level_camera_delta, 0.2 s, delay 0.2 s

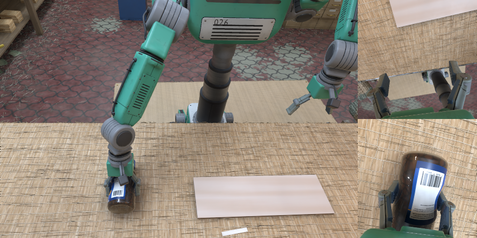R -131 741 361, 2 94 -34, -100 0 -6, 76. L 460 558 569, 0 100 0, -100 0 -8, 116. Base. Camera 856, 4 73 68, 100 -6 0

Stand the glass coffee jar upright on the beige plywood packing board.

R500499500500500499489 L500500500500500500500
